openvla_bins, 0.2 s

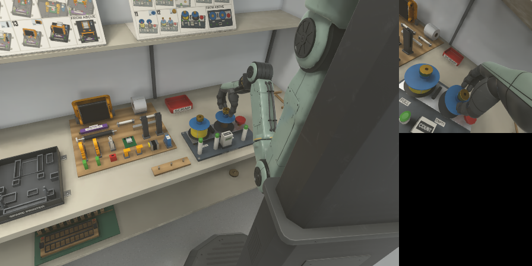R 117 -101 1049, -6 74 66, -44 -62 65, 42, tips 20 26 149, 31 87 150, 8 86 150, -14 48 79. Base. Camera 747, 6 -74 -67

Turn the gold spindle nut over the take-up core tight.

126 126 131 128 128 128 93 128 128 128 128 128 128 128 128 128 128 128 128 128 128 128
